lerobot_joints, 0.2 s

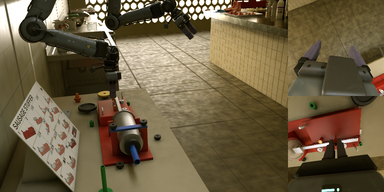R joints -23 35 -34 112 -36 -69 50, 159 -183 126, 0 0 -100, -50 87 0, 13. L joints -15 7 0 125 -2 -70 3, 466 275 347, 64 6 -77, -3 -99 -10, 94. Torso joints 726. Base. Camera 750 -1401 643, -31 88 -37, 95 32 -4
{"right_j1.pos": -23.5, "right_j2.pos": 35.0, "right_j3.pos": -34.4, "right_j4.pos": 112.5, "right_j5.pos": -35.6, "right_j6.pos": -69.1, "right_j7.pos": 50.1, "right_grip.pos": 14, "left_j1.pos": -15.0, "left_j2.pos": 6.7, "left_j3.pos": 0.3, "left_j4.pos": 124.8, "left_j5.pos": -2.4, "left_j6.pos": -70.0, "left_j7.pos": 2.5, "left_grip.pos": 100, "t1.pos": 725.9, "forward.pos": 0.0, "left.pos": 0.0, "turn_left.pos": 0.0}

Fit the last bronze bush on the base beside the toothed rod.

{"right_j1.pos": -22.9, "right_j2.pos": 35.3, "right_j3.pos": -35.4, "right_j4.pos": 111.5, "right_j5.pos": -34.4, "right_j6.pos": -68.4, "right_j7.pos": 49.7, "right_grip.pos": 0, "left_j1.pos": -15.0, "left_j2.pos": 6.6, "left_j3.pos": 0.4, "left_j4.pos": 124.8, "left_j5.pos": -2.5, "left_j6.pos": -70.0, "left_j7.pos": 2.5, "left_grip.pos": 100, "t1.pos": 726.0, "forward.pos": 0.0, "left.pos": 0.1, "turn_left.pos": 0.0}
